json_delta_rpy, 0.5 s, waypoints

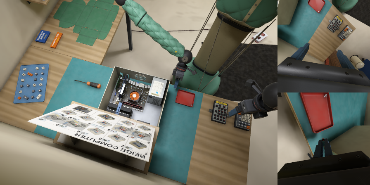R 599 -76 58, 56 22 -80, 75 27 60, 7. L 693 252 403, 0 0 -100, -69 72 0, 93. Base. Camera 1112 16 1138, -28 -23 -93, -61 80 -1

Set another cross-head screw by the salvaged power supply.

{"right": {"position": {"x": 14.8, "y": -101.9, "z": -10.0}, "rotation": {"roll": 12.4, "pitch": -30.7, "yaw": -3.2}, "grip": 0.00}, "left": {"position": {"x": 1.6, "y": 1.2, "z": 0.0}, "rotation": {"roll": -0.1, "pitch": 0.1, "yaw": 0.0}}, "base": {"forward": 0.1, "left": -0.1, "turn_left": 0.0}}
